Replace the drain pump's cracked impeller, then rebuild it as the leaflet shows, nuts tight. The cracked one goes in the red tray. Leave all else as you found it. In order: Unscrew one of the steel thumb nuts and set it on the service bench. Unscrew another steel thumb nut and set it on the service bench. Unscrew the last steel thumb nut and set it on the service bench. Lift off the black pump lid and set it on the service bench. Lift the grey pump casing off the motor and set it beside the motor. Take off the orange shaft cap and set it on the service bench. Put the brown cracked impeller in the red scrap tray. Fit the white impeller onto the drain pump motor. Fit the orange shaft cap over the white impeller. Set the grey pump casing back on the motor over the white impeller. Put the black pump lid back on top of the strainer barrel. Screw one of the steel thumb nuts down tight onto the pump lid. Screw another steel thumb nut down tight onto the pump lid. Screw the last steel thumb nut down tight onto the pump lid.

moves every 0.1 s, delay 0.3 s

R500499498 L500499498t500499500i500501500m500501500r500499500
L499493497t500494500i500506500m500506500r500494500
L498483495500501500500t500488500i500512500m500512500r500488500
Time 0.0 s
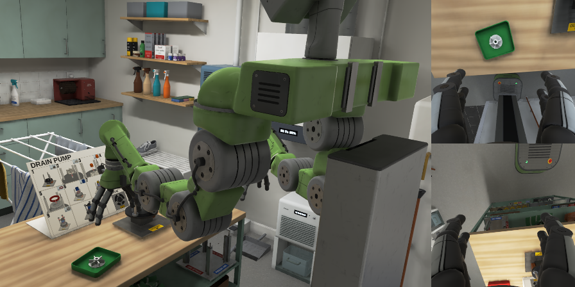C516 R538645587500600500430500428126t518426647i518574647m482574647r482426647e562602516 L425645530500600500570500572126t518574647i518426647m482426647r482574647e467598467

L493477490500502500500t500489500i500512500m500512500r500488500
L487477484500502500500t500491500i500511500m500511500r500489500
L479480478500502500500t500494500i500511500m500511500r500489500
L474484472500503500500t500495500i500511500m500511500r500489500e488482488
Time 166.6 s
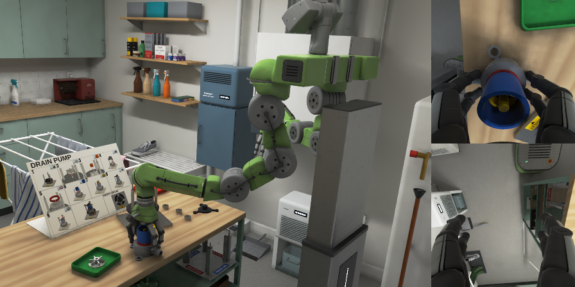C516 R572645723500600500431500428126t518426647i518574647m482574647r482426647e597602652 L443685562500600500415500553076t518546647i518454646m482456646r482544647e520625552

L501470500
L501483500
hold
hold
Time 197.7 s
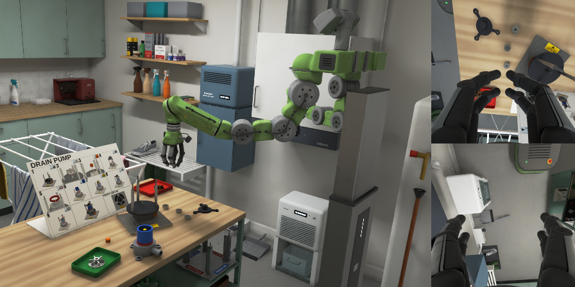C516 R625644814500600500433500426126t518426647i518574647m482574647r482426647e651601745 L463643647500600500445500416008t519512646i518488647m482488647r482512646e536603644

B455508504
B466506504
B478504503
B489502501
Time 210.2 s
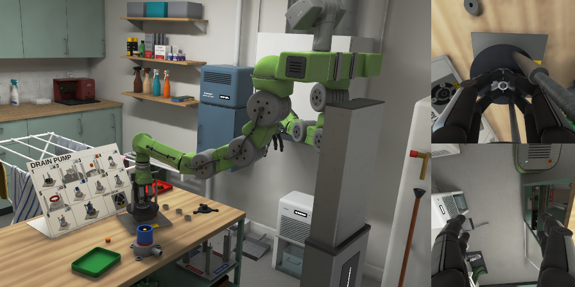C516 R577645724500600500430500428126t518426647i518574647m482574647r482426647e601601653 L431677622500600500552500415000t519506646i518493645m482494646r482507646e496618580

Lt500493497i500512495m500512495r500489495
Lt500501500i500501500m500501500r500499500
Li500499500m500499500r500501500
Lt500501500i500498500m500499500r500501500
Lt500501499i500498499m500498499r500501499
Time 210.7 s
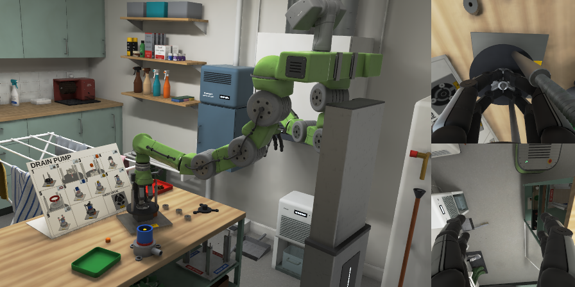C516 R577645724500600500430500428126t518426647i518574647m482574647r482426647e601601653 L431677622500600500552500415000t519508646i518492646m482493646r482508647e497618580

Lt500502499r500502499
Li500498500m500498500
Lt500501500m500498500
L500495499
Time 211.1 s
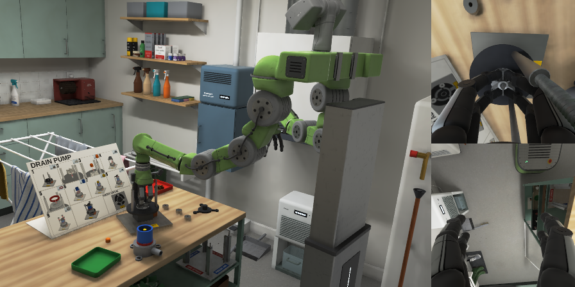C516 R577645724500600500430500428126t518426647i518574647m482574647r482426647e601601653 L431677622500600500552500415003t519509645i518491645m482492645r482510646e497618580

L500488499
L501479499t500501501m500498501
L501470499r500501501e497486502
L501464499t500501501i500499501
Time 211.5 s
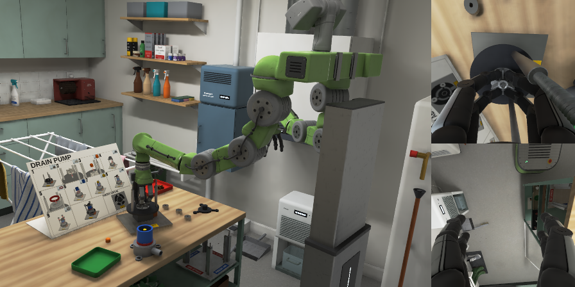C516 R577645724500600500430500428126t518426647i518574647m482574647r482426647e601601653 L431674622500600500552500415004t519510645i518489646m482490646r482511646e496618580

L501462499t500501500
L500463499
L500463499m500499500
L500468497
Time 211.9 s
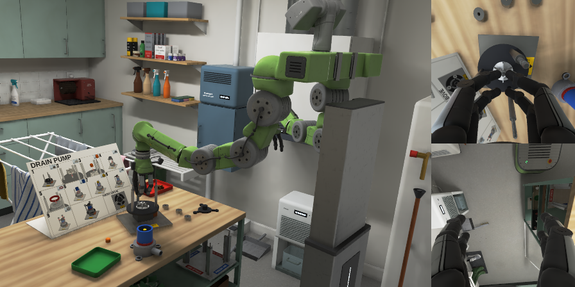C516 R577645724500600500430500428126t518426647i518574647m482574647r482426647e601601653 L431661622499600501552501415007t519511646i518488646m482489646r482512646e496612580

L498475494500498499500
L493484485499495499500
L487490473499491500500
L482494462500488500500
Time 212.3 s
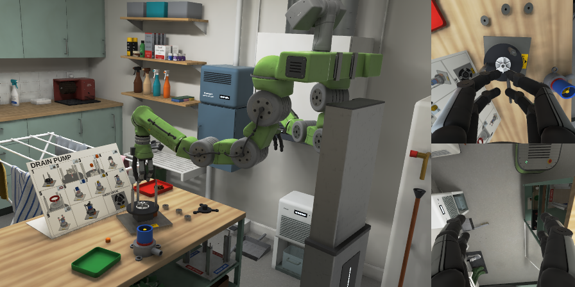C516 R577645724500600500430500428126t518426647i518574647m482574647r482426647e601601653 L430647621500600500553501415007t519512646i518488647m482488646r482512647e494606581

L479496455500486500500
L477498452500485500500
L477500452500485500500
L478506453500485500500
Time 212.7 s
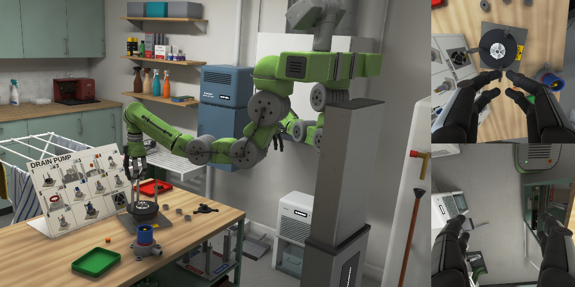C516 R577645724500600500430500428126t518426647i518574647m482574647r482426647e601601653 L423645606500600500566500425007t519512646i518488647m482488646r482512647e490604575

L479514455499485500500
L481524460499485501500
L484533466500485501500
L488541474500485501500
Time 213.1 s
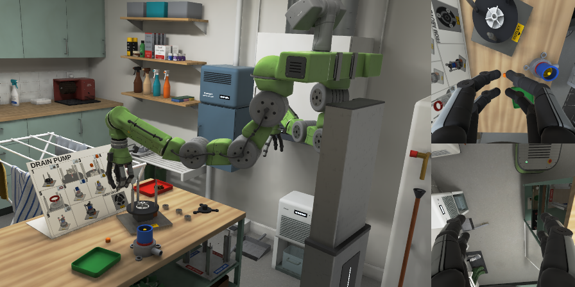C516 R577645724500600500430500428126t518426647i518574647m482574647r482426647e601601653 L413648586501600500582499442007t519512646i518488647m482488646r482512647e484605567

L492547481500485501500
L495549487500485501500
L498549492500486501500
L500543496500488502500
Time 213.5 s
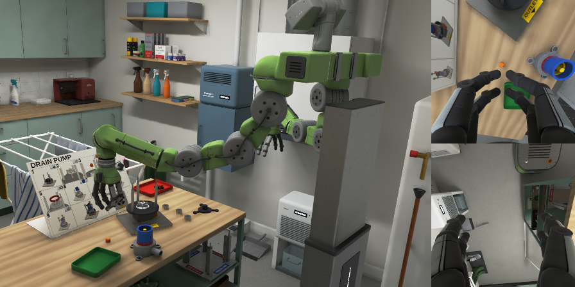C516 R577645724500600500430500428126t518426647i518574647m482574647r482426647e601601653 L406665574501600500593499462007t519512646i518488647m482488646r482512647e482611561

L501534499500490502500
L501521500500494501500
L501509501500498501500
hold
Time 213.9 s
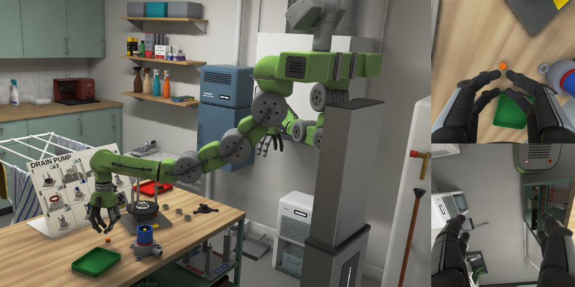C516 R577645724500600500430500428126t518426647i518574647m482574647r482426647e601601653 L405683572501600500598499480007t519512646i518488647m482488646r482512647e481615560

L502499500
hold
hold
hold
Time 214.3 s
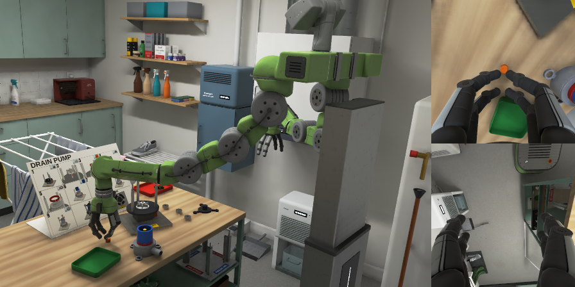C516 R577645724500600500430500428126t518426647i518574647m482574647r482426647e601601653 L405686572500600500598500482007t519512646i518488647m482488646r482512647e481615560

Lt500506500i500494500m500494500r500506500
Lt500509500i500491500m500492500r500509500
hold
hold
Lm500498500
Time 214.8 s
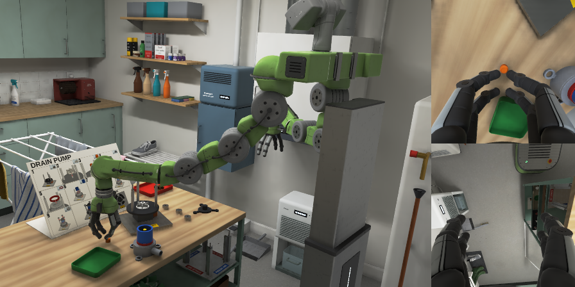C516 R577645724500600500430500428126t518426647i518574647m482574647r482426647e601601653 L405686572500600500598500482016t519517646i518484647m482484646r482516646e481615560

hold
L502504500
L502513499500502500500
L502517499500503500500
L502515499
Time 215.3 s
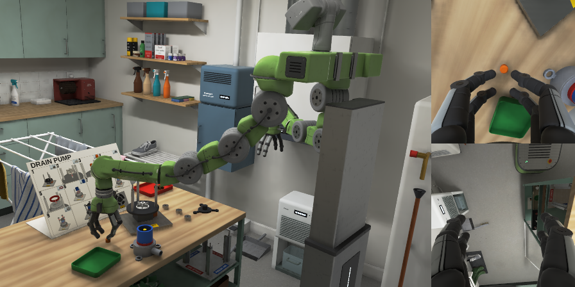C516 R577645724500600500430500428126t518426647i518574647m482574647r482426647e601601653 L405686572500600500598500482025t519520646i518479647m482480647r482521647e481615560

L501509500
hold
hold
hold
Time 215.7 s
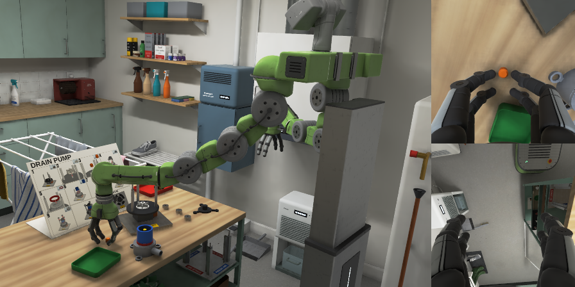C516 R577645724500600500430500428126t518426647i518574647m482574647r482426647e601601653 L405693572501600500598499479025t519520646i518479647m482480647r482521647e480615560

L502499499
Lt500498500i500503500m500503500r500497500
Lt500496500i500505500m500505500r500495500
Lr500495500
Lt500496500i500505500m500505500r500495500
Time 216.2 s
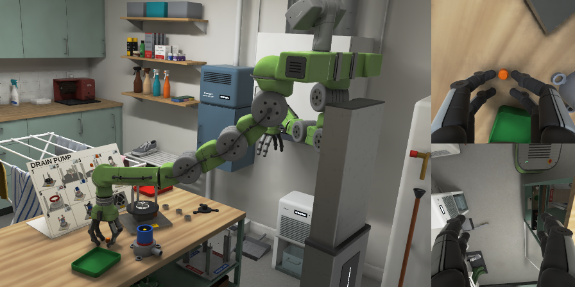C516 R577645724500600500430500428126t518426647i518574647m482574647r482426647e601601653 L405693571500600500598500479025t519520646i518480646m482480647r482521647e480615560

Lt500496500i500505500m500505500r500495500
Lt500501500i500502500m500505500r500495500
Li500500499m500505500r500495500
Li500500499m500505500r500495500
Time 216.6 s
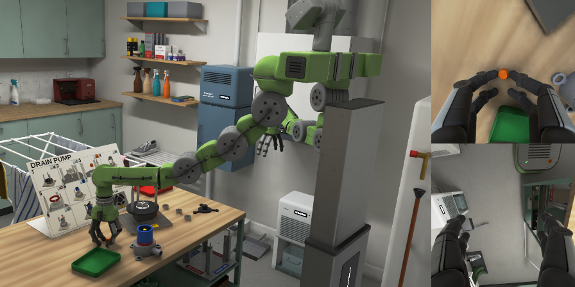C516 R577645724500600500430500428126t518426647i518574647m482574647r482426647e601601653 L405693571500600500598500479016t519516647i518484647m482486647r482514647e480615560

Lm500505500r500495500
Lm500505500r500495500
Lt500496499i500505499m500505498r500495498
Lt500487495i500518493m500517491r500483491
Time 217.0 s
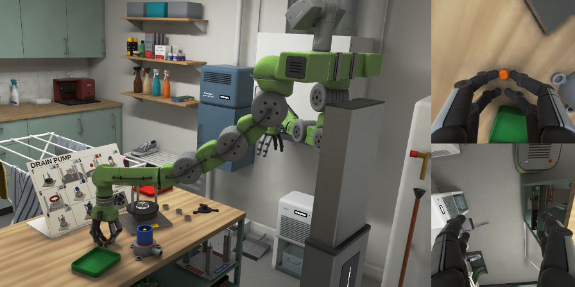C516 R577645724500600500430500428126t518426647i518574647m482574647r482426647e601601653 L405693571500600500598500479017t519518646i518484646m482491647r482509647e480615560

Lt500480491i500529486m500527483r500473483
L501499500t500478490i500530483m500529481r500471481
L501498500
L501491500500501500500i500529484
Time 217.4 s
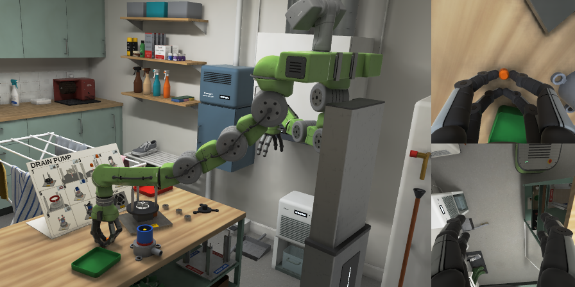C516 R577645724500600500430500428126t518426647i518574647m482574647r482426647e601601653 L405693571500600500598500479013t519515646i518487646m482495646r482506646e480615560

L501482500
L502470500500503500500
L503459501500505500500
L503451504500505500500
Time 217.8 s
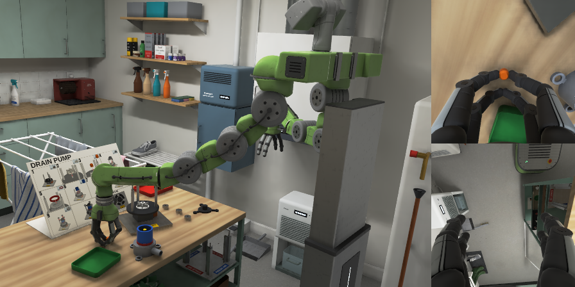C516 R577645724500600500430500428126t518426647i518574647m482574647r482426647e601601653 L405691572500600500598500478011t519515646i518488646m482495645r482505645e481615560

L505447507500506500500
L506447510500506499500e498483506
L508448514500506499500e498479508
L512452522500506499500
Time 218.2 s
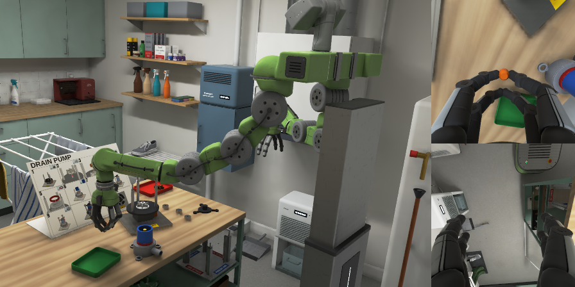C516 R577645724500600500430500428126t518426647i518574647m482574647r482426647e601601653 L406673573499600500596501472011t519515646i518488646m482495645r482505645e483614561

L515458529500506499500
L518467536499506499500
L521477541499506499500
L524489545500506499500
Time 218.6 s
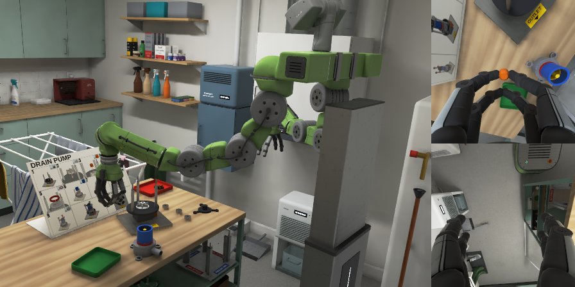C516 R577645724500600500430500428126t518426647i518574647m482574647r482426647e601601653 L410652580499600500593501463011t519515646i518488646m482495645r482505645e484607565

L524496547500507499500
L524500547500506499500
L523501544501506499500
L519503535501505500500
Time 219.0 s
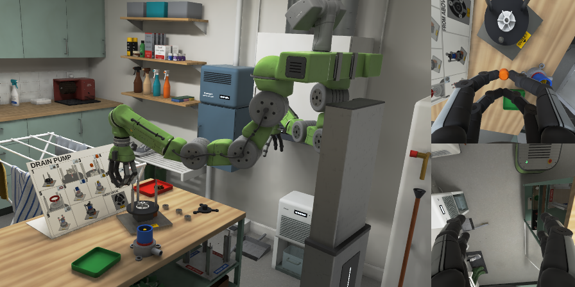C516 R577645724500600500430500428126t518426647i518574647m482574647r482426647e601601653 L419645599499600500589500455011t519515646i518488646m482495645r482505645e489606573

L513504524500503500500
L507503511
hold
L501499499
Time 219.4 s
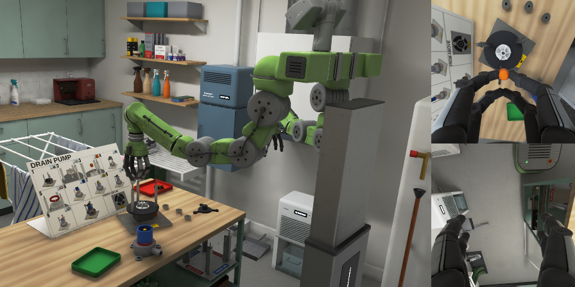C516 R577645724500600500430500428126t518426647i518574647m482574647r482426647e601601653 L428646616500600500585500448011t519515646i518488646m482495645r482505645e492607580

L501499499501500500500
L501499499
hold
hold
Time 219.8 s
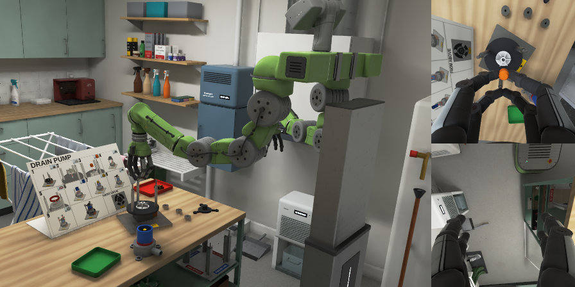C516 R577645724500600500430500428126t518426647i518574647m482574647r482426647e601601653 L429646618500600500585500448011t519515646i518488646m482495645r482505645e492607580

hold
L501502500
L501515500
L501529499
L501535498
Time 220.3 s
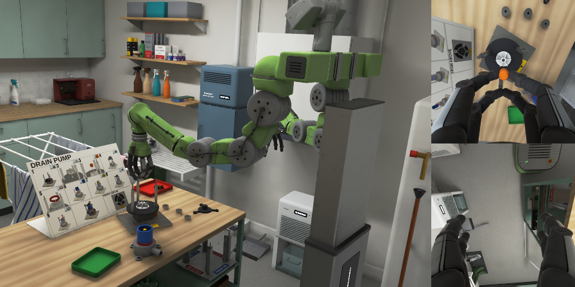C516 R577645724500600500430500428126t518426647i518574647m482574647r482426647e601601653 L429647618500600500585500448011t519515646i518488646m482495645r482505645e492607580

L500535499
L501535499
L501533499
L501523499
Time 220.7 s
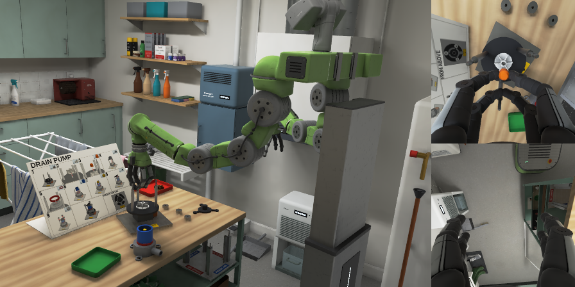C516 R577645724500600500430500428126t518426647i518574647m482574647r482426647e601601653 L428661618500600500585499448011t519515646i518488646m482495645r482505645e493615580

L501511499
L501505499
L501505499
L501505499
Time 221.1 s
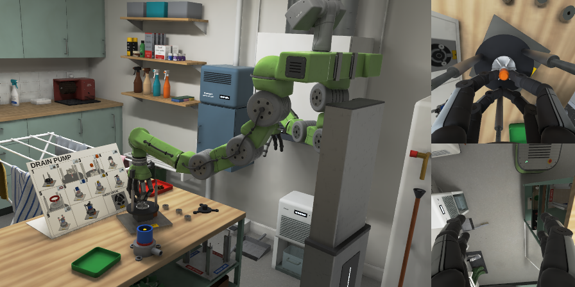C516 R577645724500600500430500428126t518426647i518574647m482574647r482426647e601601653 L428671618500600500585500448011t519515646i518488646m482495645r482505645e495618579

L501506499
L500505499
L501503499
L501505499
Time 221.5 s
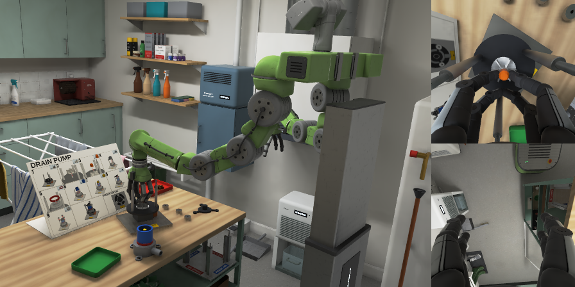C516 R577645724500600500430500428126t518426647i518574647m482574647r482426647e601601653 L429673618500600500585500448011t519515646i518488645m482495645r482505645e495619579

L501506499
hold
hold
L501502499
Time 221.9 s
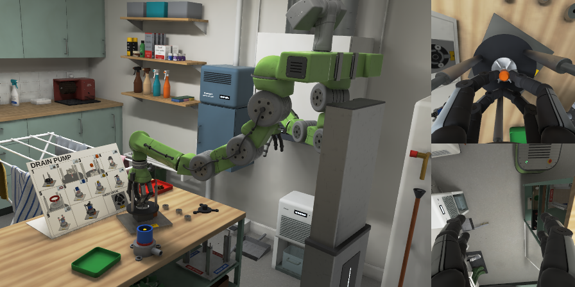C516 R577645724500600500430500428126t518426647i518574647m482574647r482426647e601601653 L429674618500600501585501448010t519515646i518488645m482495645r482505645e495619579

L501500499
L501498499
L501496499i500527486
L501496499
